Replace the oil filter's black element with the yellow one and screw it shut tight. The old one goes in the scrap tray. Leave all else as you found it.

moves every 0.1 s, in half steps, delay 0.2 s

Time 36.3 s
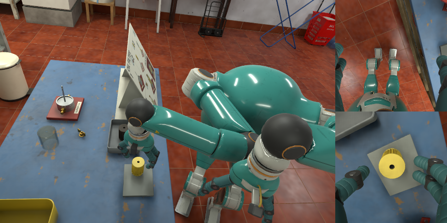C542 R501657362503599512596500473060t500461646i512539647m488538647e572610346 L558618313500600501405499532126t500575645i512426647m488426647e631580318

Rt500505500i500494500m500495500
R500502500t500506500i500494500m500495500
Rt500506500i500494500m500495500
R500500500t500506500i500494500m500495500
Rt500506500i500494500m500495500
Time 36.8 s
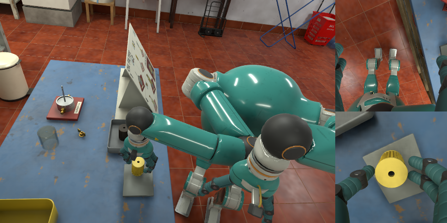C542 R501662362503599512596500473046t500468646i512531647m488531647e573614346 L558618313500600501405499532126t500575645i512426647m488426647e631580318

Rt500506500i500494500m500495500
Rt500501499i500499499m500495500
Rt500504498i500496498m500498499
Rt500510497i500492497m500495498
Rt500515495i500489497m500492497
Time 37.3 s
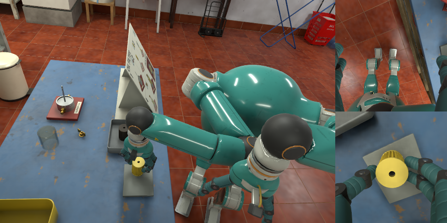C542 R501662362503599512596500473036t500474646i512527648m488526647e573614346 L558618313500600501405499532126t500575645i512426647m488426647e631580318

Rt500516495i500488497m500490497
R500496500
R499474501t500514496
R496446504
R486422511500498500500
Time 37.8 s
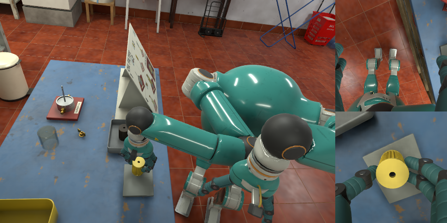C542 R501662362503599512596500473033t500475645i512526647m488525646e573613346 L558618313500600501405499532126t500575645i512426647m488426647e631580318

R476408521e467432501 Le500500500
R465404530500496500500
R457412539
R442430550501496499500
R430450559501494499500
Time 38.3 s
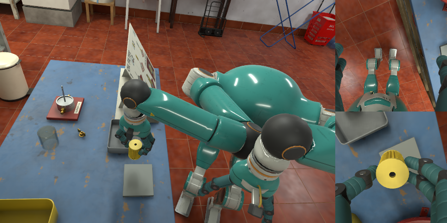C542 R496641366503599511597500475033t500475645i512526647m488525646e566599345 L558618313500600501405499532126t500575645i512426647m488426647e631580318

R421474565500492500500e414452511
R418490568501492501500e411464514
R418498568501492501500e408472519
R417502569501492501500e406478524
R417502569501492501500e407478531
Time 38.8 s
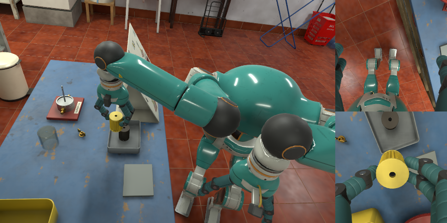C542 R477630382503599512598499481033t500475645i512526647m488525646e543585348 L558618313499600501405499532126t500575645i512426647m488426647e631580318

R417500569501492501500
R417500569500492500500
R417500569499494501500
R417502569500494503500
R418500568501492501500
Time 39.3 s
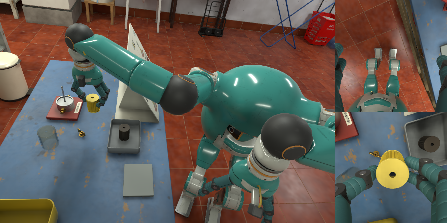C542 R454630400502599512599499488033t500475645i512526647m488525646e517579357 L558618313499600501405499532126t500575645i512426647m488426647e631580318

R418500568501492501500
R418502568500492503500
R420502566499492501500
R427500562500494500500
R442500550501496501500
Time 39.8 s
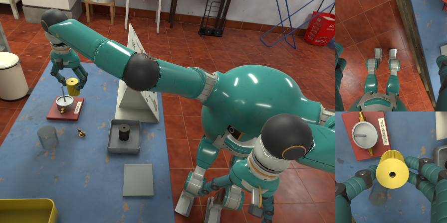C542 R431630419501599512600500495033t500475645i512526647m488525646e495578374 L558618313499600501405499532126t500575645i512426647m488426647e631580318

R461500532500496503500
R480498514
hold
R500500500
hold
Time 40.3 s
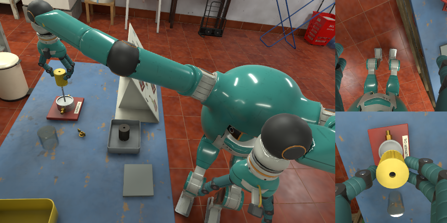C542 R418630430500599512600500499033t500475645i512526647m488525646e483580390 L558618313499600501405499532126t500575645i512426647m488426647e631580318

hold
R497508497
R497516497
R497518497
R499516499
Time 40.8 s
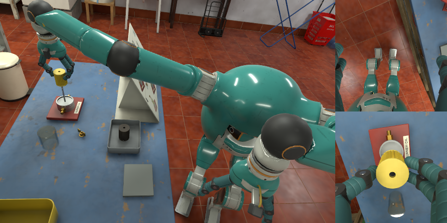C542 R418630430500599512600500499033t500475645i512526647m488525646e483580389 L558618313500600501405499532126t500575645i512426647m488426647e631580318

R500516500
R500514500
R500508500
hold
hold
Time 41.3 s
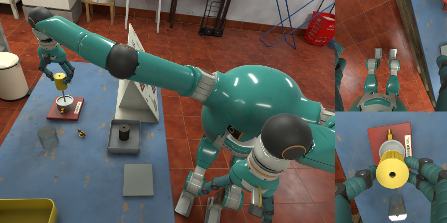C542 R417635430500599512600500499033t500475645i512526647m488525646e483582388 L558618313500600501405499532126t500575645i512426647m488426647e631580318

R500520500
R500542500
R500556500
R499560499
R499552499
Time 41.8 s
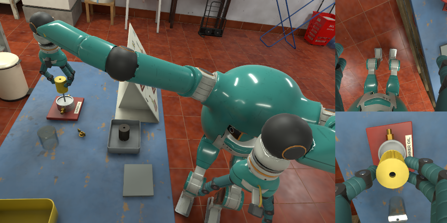C542 R417638430500599512600500499033t500475645i512526647m488525646e483584387 L558618313500600501405499532126t500575645i512426647m488426647e631580318

R499540499
R501528499
R501520499
hold
hold
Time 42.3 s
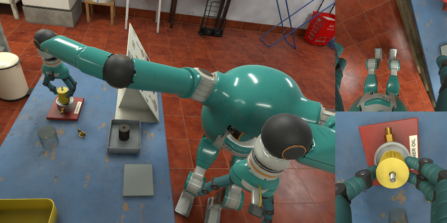C542 R417652430500599512600500499033t500475645i512526647m488525646e481589386 L558618313500600501405499532126t500575645i512426647m488426647e631580318

R499502499
hold
Rt500510497i500491498m500492498
Rt500503499i500497499m500497499
R499500499t500499500i500501500m500501500
Rt500498500i500502500m500502500
Rt500497500i500503500m500503500
Rt500496500i500504500m500504500
R500494500t500488500i500512500m500512500
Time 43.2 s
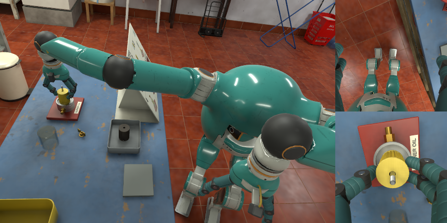C542 R417653430500599512600500499037t500473645i512528647m488526646e481589386 L558618313500600501405499532126t500575645i512426647m488426647e631580318

R501476501t500481500i500518500m500519500
R501452501t500482500i500516500m500518500
R501434496t500488500e508470509
R502430484m500505500
R502456459497500500500
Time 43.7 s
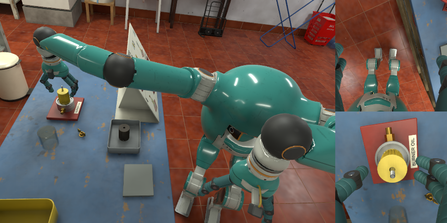C542 R417648430500599512600500499072t500455646i512545647m488544646e482587386 L558618313500600501405499532126t500575645i512426647m488426647e631580318

R503490431494500500500
R502516412493500498500
R503528405492500500500
R505532401492500500500
R505532401492500500500
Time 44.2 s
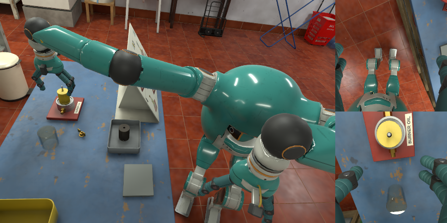C542 R418640416500600509600500499081t500450646i512549647m488549646e486583382 L558618313500600501405499532126t500575645i512426647m488426647e631580318

R503530405493500501500
R503528411493500501500
R503522431494500500500
R502514453496500499500
R500506477497500500500
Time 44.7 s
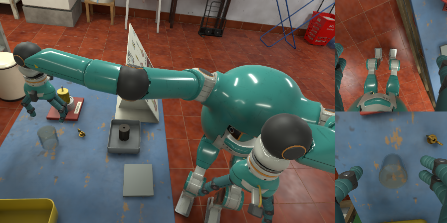C542 R419648390500600502600500499081t500450646i512549647m488549646e492588372 L558618313500600501405499532126t500575645i512426647m488426647e631580318

hold
R500500500
hold
R500502500t500506500i500496500m500495500
R500516500
R499532499i500496500m500495500
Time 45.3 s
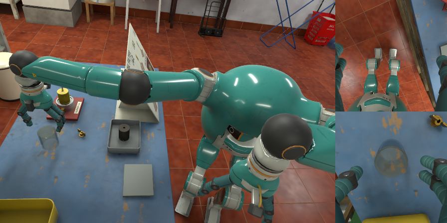C542 R419650384500600500600500499081t500450646i512548647m488548646e493589370 L558618313500600501405499532126t500575645i512426647m488426647e631580318

R499542499i500495500m500495500
R499546499t500501500i500495500m500495500
R500540500t500503500i500495500m500495500
R500530500t500504500i500495500m500495500
R500514500t500505500i500495500m500495500
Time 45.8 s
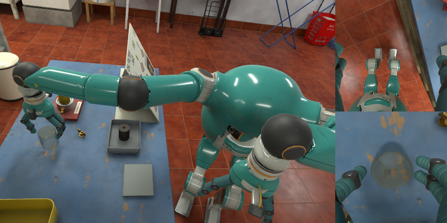C542 R419660383500600500600500499068t500456646i512542647m488541646e492593369 L558618313500600501405499532126t500575645i512426647m488426647e631580318

R500504500t500505500i500495500m500495500
Rt500505500i500495500m500495500
Rt500505500i500495500m500495500
Rt500505500i500495500m500495500
Rt500500499i500494500m500501500
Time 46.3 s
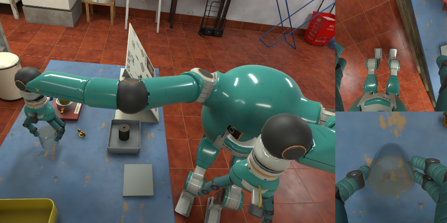C542 R419663383500600500600500499056t500462646i512535647m488535647e492595368 L558618313500600501405499532126t500575645i512426647m488426647e631580318

Rt500506499i500496499m500496499
Rt500516497i500490498m500488498
Rt500526493i500483495m500482496
Rt500526492i500481495m500481495
R500496500t500527492i500479494m500479495
R500474500t500526492
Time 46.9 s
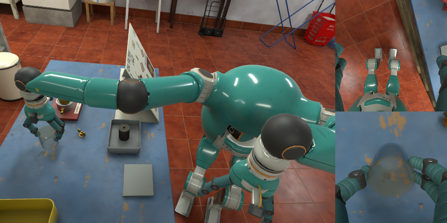C542 R419663383500600500600500499050t500466645i512532647m488533646e492595368 L558618313500600501405499532126t500575645i512426647m488426647e631580318

R501448504
R501424516e501456518
R500410525
R499404534
R501406541
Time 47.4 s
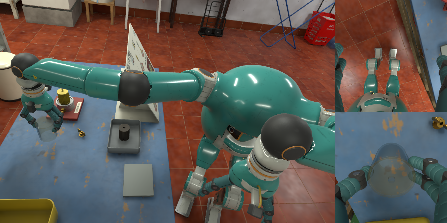C542 R419653385500600500600500499049t500466645i512532647m488533646e492589370 L558618313500600501405499532126t500575645i512426647m488426647e631580318

R500410550
R499416557
R497432572
R498452588
R497474598
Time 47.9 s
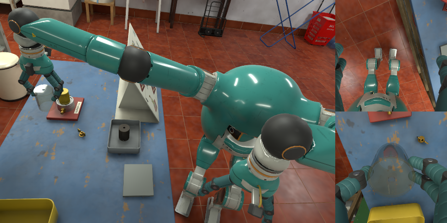C542 R419627396500600500600500500049t500466645i512532647m488533646e491578380 L558618313500600501405499532126t500575645i512426647m488426647e631580318

R497492600
R498512596
R498528585501500499500
R499534559e478522518
R498532532e484524501
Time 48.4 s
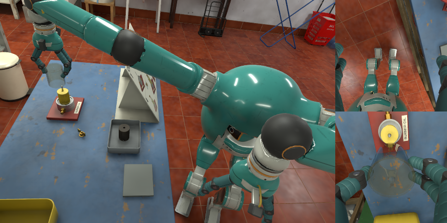C542 R418621422500600499600500500049t500466645i512532647m488533646e486573393 L558618313499600501405499532126t500575645i512426647m488426647e631580318

R498520513
hold
hold
hold
R500520497
R500542497
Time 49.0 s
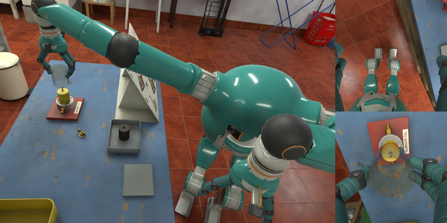C542 R418628431500600500600500500049t500466645i512532647m488533646e482577395 L558618313500600501405499532126t500575645i512426647m488426647e631580318

R499556499
R499560499
R500556500
R500548500
R500532500
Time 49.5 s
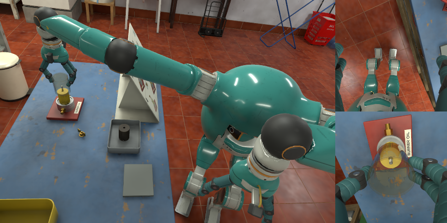C542 R417637430500600500600500500049t500466645i512532647m488533646e481581393 L558618313500600501405499532126t500575645i512426647m488426647e631580318

R500520500
R499516499
R499514499
R500514500
R500514500
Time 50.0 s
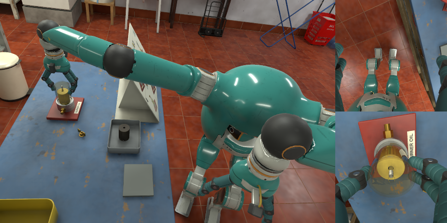C542 R417648430500600500600500500049t500466645i512532647m488533646e481584391 L558618313500600501405499532126t500575645i512426647m488426647e631580318

hold
hold
hold
R500500497
R500496497
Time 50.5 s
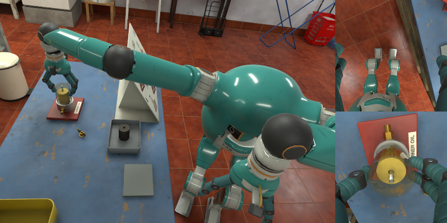C542 R417650431500600500600500500049t500466645i512532647m488533646e480585391 L558618313499600501405499532126t500575645i512426647m488426647e631580318

R500496500
hold
R499502501
R500504500
R500506500
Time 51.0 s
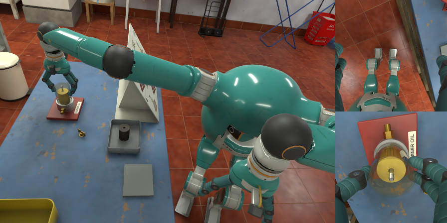C542 R417649431500600500600500500049t500466645i512532647m488533646e480584391 L558618313500600501405499532126t500575645i512426647m488426647e631580318

R500506500
R500506500
hold
hold
R499500499
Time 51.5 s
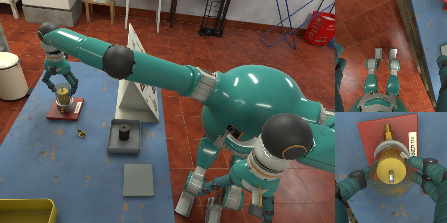C542 R417650431500600500600500500049t500466645i512532647m488533646e480585391 L559618313499600501405499532126t500575645i512426647m488426647e631580318

R499496499
hold
R501498501
R501500501
R500504500
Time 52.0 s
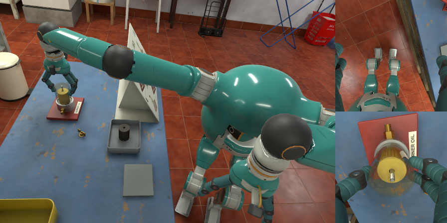C542 R417649431500600500600500500049t500466645i512532647m488533646e480584391 L558618313500600501405499532126t500575645i512426647m488426647e631580318

R500506500
R500506500
hold
hold
hold
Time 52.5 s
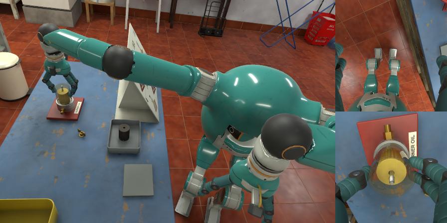C542 R417650431500600500600500500049t500466645i512532647m488533646e480585391 L558618313500600501405499532126t500575645i512426647m488426647e631580318

R500504500t500513497i500489498m500489498
R500506500t500499500i500499500m500499500
Rt500499500i500501500m500501500
Rt500498500i500503500m500503500
Rt500498500i500504500m500504500
R500496500t500495500i500508500m500506500
R501470501t500495500i500506500
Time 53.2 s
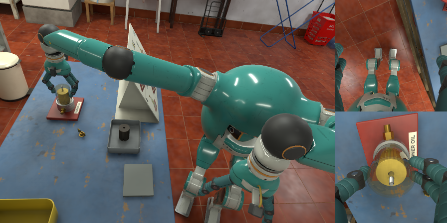C542 R417651431500600500600500500054t500463645i512534647m488535646e480585391 L558618313500600501405499532126t500575645i512426647m488426647e631580318

R501440499500498500500
R509426489500490500500t500499500
R520428475500478500500
R541454450500454500500
R559484426500432500500
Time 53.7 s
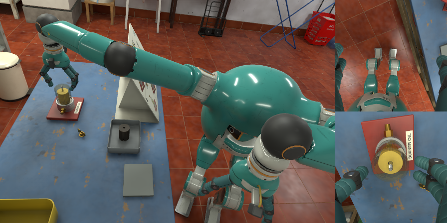C542 R418640430500600500600500503065t500458645i512540647m488540646e482581391 L558618313500600501405499532126t500575645i512426647m488426647e631580318

R567510416500424500500
R565528418500424500500e566492428
R557554429500432497500e554512435
R546576441501444499500e541516450
R536588454500456500500
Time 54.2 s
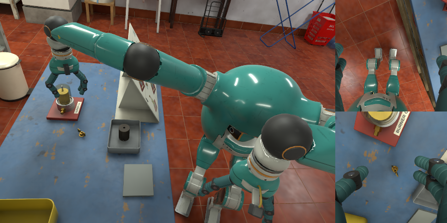C542 R431636414499600500586501552065t500458645i512541647m488540646e498574375 L558618313500600501405499532126t500575645i512426647m488426647e631580318

R529588464499466499500
R519572473500476500500
R513550482500484500500
R507524490500492500500
hold
